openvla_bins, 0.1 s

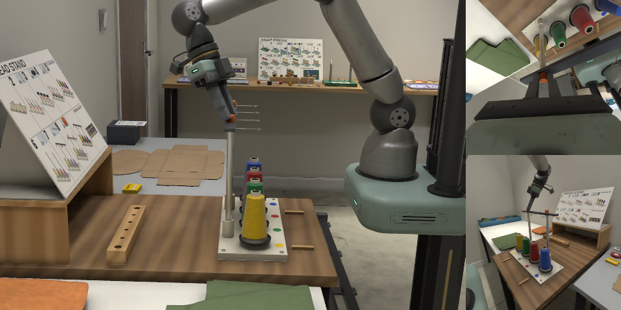R -10 -90 1256, 38 92 1, 50 -22 84, 17. Camera 1353, 2 -96 -27

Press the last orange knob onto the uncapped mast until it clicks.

128 128 128 128 128 128 69
